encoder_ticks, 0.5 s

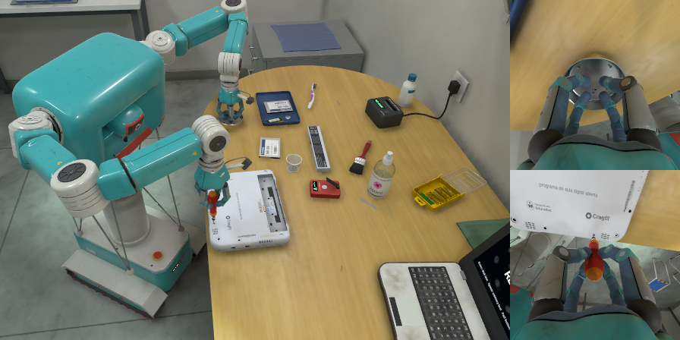R joints 101 48 -69 83 99 -100 149, 533 -166 880, -1 -2 -100, -2 -100 2, 17, tips 0 -16 122, 14 0 122, 0 14 122, -16 0 122. L joints 81 87 -70 140 -85 81 16, 333 292 775, 0 0 -100, 58 -82 0, 22, tips 0 17 123, 18 0 123, 0 -18 123, -18 0 123. Torso joints 251. Base. Camera 921 -764 1674, -30 65 -69, 90 44 3
3195,2595,1263,2996,3179,916,3742,17,0,-16,122,14,0,122,0,14,122,-16,0,122,2968,3040,1250,3640,1080,2968,2233,22,0,17,123,18,0,123,0,-18,123,-18,0,123,251,0,0,2048

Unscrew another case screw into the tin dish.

3183,2593,1264,2999,3169,922,3676,2,0,9,104,-17,8,98,6,-22,92,16,9,98,2968,3039,1250,3639,1080,2968,2233,22,0,18,123,18,0,124,0,-18,123,-18,0,123,251,0,0,2048
